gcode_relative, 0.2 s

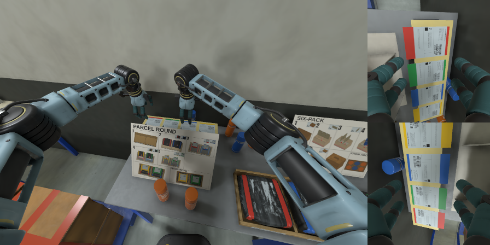R 611 -19 1132, 25 -4 -97, -95 17 -26, 78, tips 19 -47 131, 19 48 131, -19 49 131, -19 -48 131. L 655 204 1121, 28 -6 -96, 94 -17 29, 72, tips 19 44 131, 19 -44 131, -19 -43 131, -19 44 131. Base. Head 0 44. Camera 137 1 1529, 72 0 -70, 0 -100 0

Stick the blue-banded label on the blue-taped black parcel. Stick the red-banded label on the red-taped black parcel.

T1 G91 G1 X1.4 Y1.6 Z-28.1 A-0.3 B-0.3 C0.2 S72.0
T1 M100 (thumb) 0.0 1.0 0.0
T1 M100 (index) 0.0 -1.9 0.0
T1 M100 (middle) 0.0 -1.3 0.1
T1 M100 (ring) 0.0 1.8 0.0
T2 G91 G1 X-0.1 Y6.0 Z-26.2 A0.0 B0.2 C0.5 S73.1
